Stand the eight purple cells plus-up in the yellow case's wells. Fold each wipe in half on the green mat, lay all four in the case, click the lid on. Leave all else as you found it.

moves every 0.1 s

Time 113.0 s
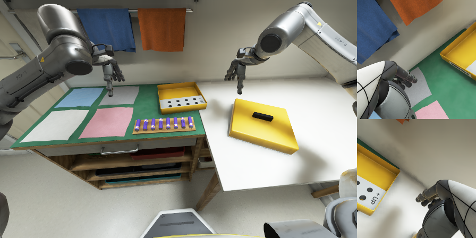C546 R562571371500600500494500600103t509490633i525612635m507613635r489613631e632549300 L435567362500600500506500400104t509510633i525388635m507387635r489387631e368559296 E496545

R500499499 L500499499
Ri499500500m500498500
Ri497500500m499479498r500489501
Ri494500500m498453484r499455493
Ri493500499m500443458r499437468
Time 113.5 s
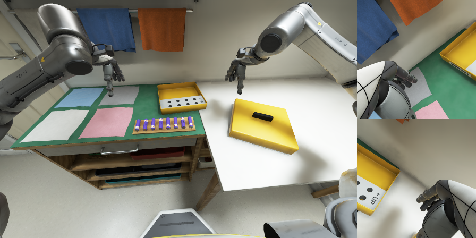C546 R562571371500600500494500600093t509490633i521612635m505586631r488593632e632549300 L435567362500600500506500400104t509510633i525388635m507387635r489387631e369559296 E496545

Rm501461455r500449443
Rm502485469r500478451
Rr501496479
Rm500499493r501500494
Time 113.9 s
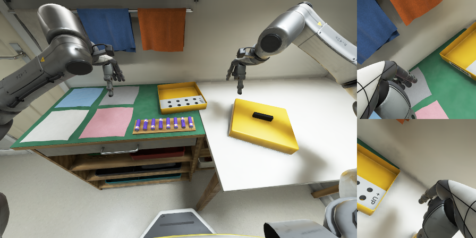C546 R562571371500600500494500600074t509490633i517612634m507547585r488543574e632549300 L435567362500600500506500400104t509510633i525388635m507387635r489387631e369559296 E496545

Rr501501497
Rm500500497
hold
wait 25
L500500499
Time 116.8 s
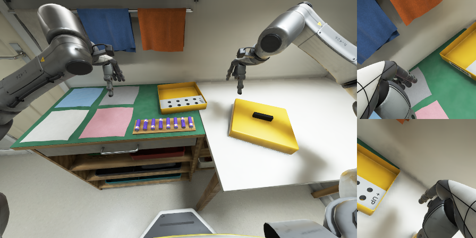C546 R562571371500600500494500600073t509490633i517612634m507547580r489544571e632549300 L435567362500600500506500400104t509510633i525388635m507387635r489387631e369559296 E496545

R500500499e500498500 Le500499499
Re501494499
Re501492499 Le498495497
Re501494499 L499501498e498495496
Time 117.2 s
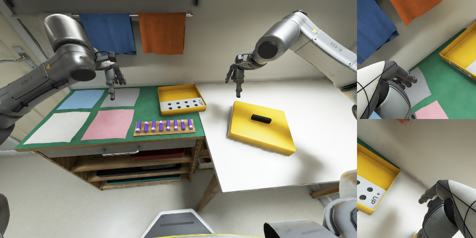C546 R562575371500600500494500600073t509490633i517612634m507547580r489544571e633551299 L435571362500600500506500400104t509510633i525388635m507387635r489387631e368561295 E496545

R499499499e501492499 Le498494496
Re501491499 Le499494496
Re501491498 Le499494496
Re501490498 Le499492496
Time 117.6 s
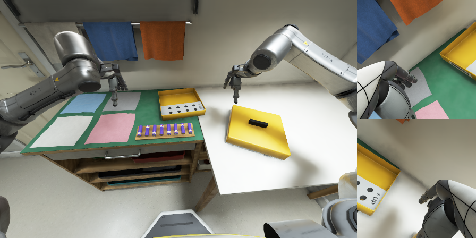C546 R562584371500600500494500600073t509490633i517612634m507547580r489544571e634555298 L435580361500600500506500400104t509510633i525388635m507387635r489387631e367567293 E496545

Re501491498 Le499493496
Re501491499 L500499499e500493496
R500499499e500490498 Le500492496
Re500489498 Le500492495
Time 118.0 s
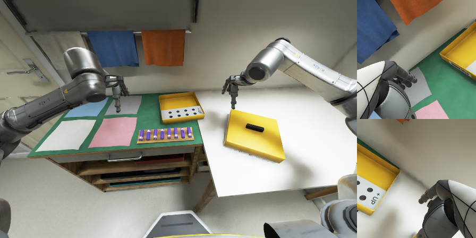C546 R562592371500600500494500600073t509490633i517612634m507547580r489544571e634559297 L435589361500600500506500400104t509510633i525388635m507387635r489387631e367572291 E496545

Re500491499 L500499499e500493496
Re500493500 Le500495497
R500499499e499496500 Le501497499
Re500497500
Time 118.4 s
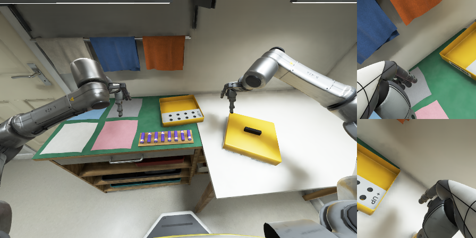C546 R562598371500600500494500600073t509490633i517612634m507547580r489544571e635561296 L435594362500600500506500400104t509510633i525388635m507387635r489387631e366575289 E496545

hold
hold
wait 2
Lm500501500
Li498500500m499513501r500507501
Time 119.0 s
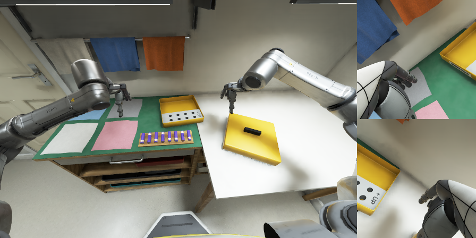C546 R562598371500600500494500600073t509490633i517612634m507547580r489544571e635561296 L435595362500600500506500400104t509510633i525388635m506388635r489387631e366575289 E496545

Li495500500m498546486r499535497
Li493500500m499556464r499564471
Li494500500m501544452r500555448
Lm501519465r500527448
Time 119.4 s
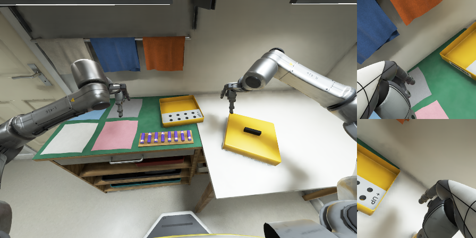C546 R562598371500600500494500600073t509490633i517612634m507547580r489544571e635561296 L435595362500600500506500400074t509510633i517388635m506451593r488455590e366575289 E496545

Lm501505485r501506474
Lm501502493r501501493
Lm501500495r501500496
hold
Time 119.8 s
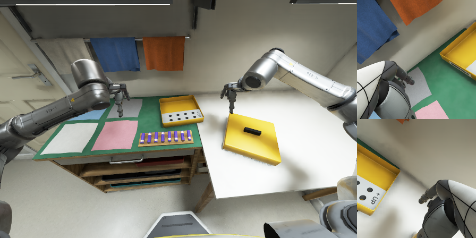C546 R562598371500600500494500600073t509490633i517612634m507547580r489544571e635561296 L435595362500600500506500400073t509510633i517388634m507453581r489457573e366575289 E496545

L501499498t500499501i500501501
L506501497502503502500
L513504495503507503500t501496500i500504501
L520507493505511505500t500494501i500505501
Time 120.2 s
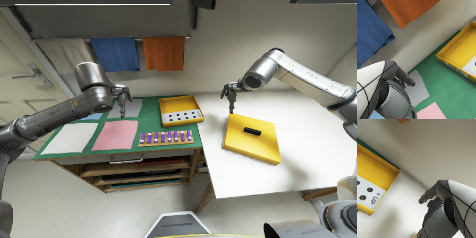C546 R562598371500600500494500600073t509490633i517612634m507547580r489544571e635561296 L438596361497600503500503400068t509508633i517394636m507453580r490456571e367576290 E496545

L525509491506513507500t500486503i500511502m500500497r500500497
L529510490506515507500t500500501i500497499m499500500r499500500
L530511490506516507500t500501500i499494498r500500501
L529511490507516507500t500500498m500500502
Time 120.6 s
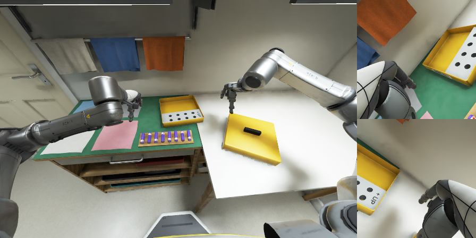C546 R562598371500600500494500600073t509490633i517612634m507547580r489544571e635561296 L450600357488598514478511403060t510503635i516399637m506453580r489456571e371580293 E496545

L529511490507516507500t501495499i500497498
L529511490507516508500t501494499i500501498
L529511489507516508500t500498500i500502498
L529511489507515507500t501497500i500490498
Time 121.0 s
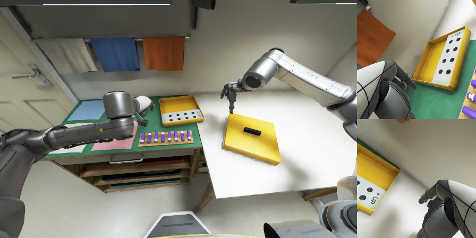C546 R562598371500600500494500600073t509490633i517612634m507547580r489544571e635561296 L462605354481594527455516412054t511497634i516401636m507453580r490456571e376584296 E496545

L529511490507515507500t501496500
L528511490507516507500e512506508
L528512490506516507500t501496500
L528512490506516507500t501496500
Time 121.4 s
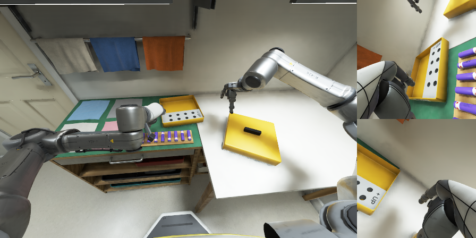C546 R562598371500600500494500600073t509490633i517612634m507547580r489544571e635561296 L474609351479589541435518426054t512492634i516392635m507453580r490456571e381587300 E496545

L528511490507516507500t501494500
L528511490507516507500t501496500
L528512489506516507500t501496500
L528512490506516508500t501494500
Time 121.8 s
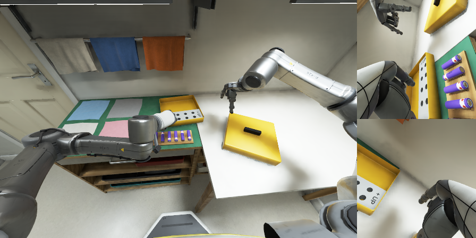C546 R562598371500600500494500600073t509490633i517612634m507547580r489544571e635561296 L486614347480582554418516445048t513486634i516392635m507453580r490456571e388591303 E496545

L527511490507516508500t501491500e514502508
L527511490507516507500t501491500e513501508
L527512490507516507500t500497500i500507502m500500499r500500499e513501508
L527512490506516507500t500487497i500520503m500500496r500500497
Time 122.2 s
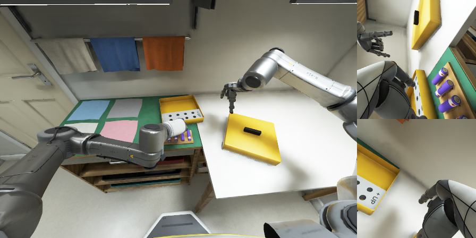C546 R562598371500600500494500600073t509490633i517612634m507547580r489544571e634561296 L498619344485574566406510467037t514478634i516397637m507453580r490456571e394592307 E496545

L527511490506516507500t500502500i500499499m500501500r499500500
L527511490506516507500t500501501i500495498m500500501r500500501
L526513491506515507500t500501502i500493497m500500502r500500502
L523516495505511505500t501494501i500500498
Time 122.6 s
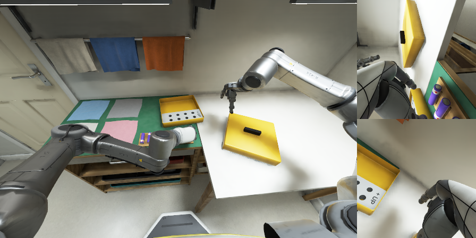C546 R562598371500600500494500600073t509490633i517612634m507547580r489544571e634561296 L509624341492566575401502488032t514475635i516401637m507453580r489456571e401593310 E496545

L520518498503508503500t501492500i500502498
L514517500t501496500i500504499e510506501
L508512501t501497500i500507500
L503506500i500509500
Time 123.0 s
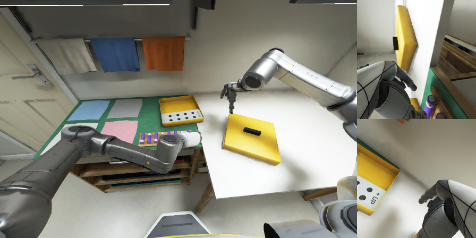C546 R562598371500600500494500600073t509490633i517612634m507547580r489544571e634561296 L515631342495565576400500493023t515469635i517407636m507453580r489456571e406596311 E496545

Li500510500
Li500511500
Li500511500
Li500511500
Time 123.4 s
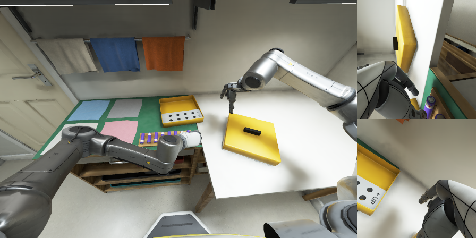C546 R562598371500600500494500600073t509490633i517612634m507547580r489544571e634561296 L515631342495565576400500493015t515468635i517421636m507453580r489456571e406596311 E496545

Li500506500
Li500506500
Lt500496499i500505499
Lt501490497i501511497m500500498r500500497
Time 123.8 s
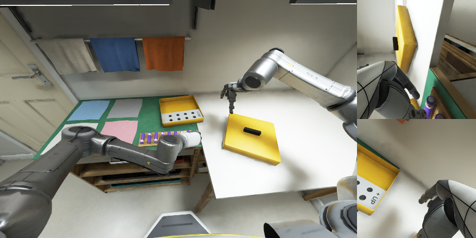C546 R562598371500600500494500600073t509490633i517612634m507547580r489544571e634561296 L515631342495565576400500493008t516466634i517429635m507453580r489456571e406596311 E496545

Lt500501500i500502500m500500501r500501500
Li499499501m500500501r500500501
hold
hold
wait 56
